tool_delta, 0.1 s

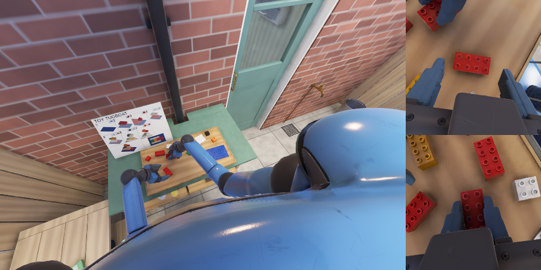R -216 830 373, -58 81 -3, -5 0 100, 30. L -242 810 257, 41 83 38, 68 0 -74, 80. Base. Camera 897, 0 84 54, 100 0 0

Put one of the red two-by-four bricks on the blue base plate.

R472502464487500519470 L500501500 B500500500
